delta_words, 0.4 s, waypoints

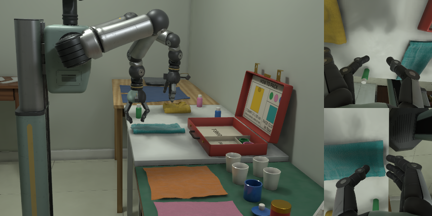R -112 468 1691, 0 100 0, -99 0 -14, 39, tips 0 -29 145, 23 28 146, 0 27 146, -23 28 146. L 62 404 1910, -6 100 2, 14 3 -99, 40, tips 0 30 145, 23 -103 129, 0 -28 147, -23 -102 129. Base. Camera 1312, 1 24 97, 100 -3 0

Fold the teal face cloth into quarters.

R right 1 down 40 away 6 tipright 2 open 1t500500500i500500500m500500500r500501500 L right 0 open 1t500500500i500500500m500500500r500500500 B500500500
